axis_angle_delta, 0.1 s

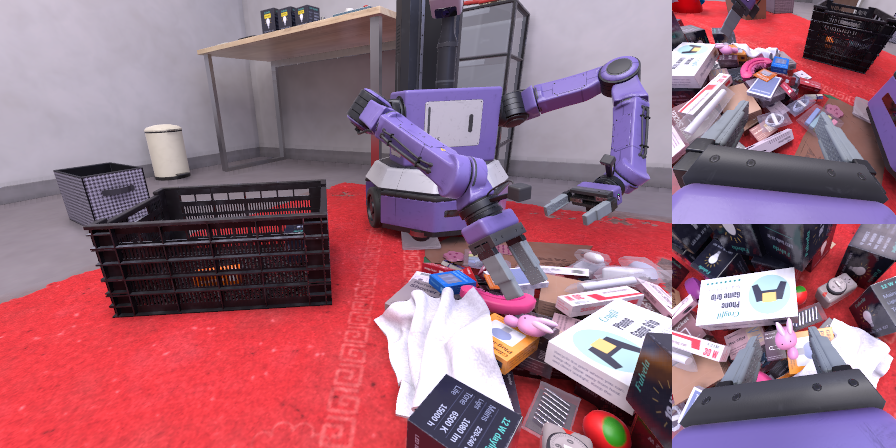R 768 -179 171, 59 29 -76, 44 -90 0, 66. L 492 144 176, 19 -91 -36, -98 -17 -7, 94. Camera 1198 -544 461, -93 12 -34, 14 99 -4

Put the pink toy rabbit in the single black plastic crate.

right position: 1.0 0.9 -3.0; rotation: 0.00 -0.01 -1.00 1.5
left position: 0.0 0.0 0.0
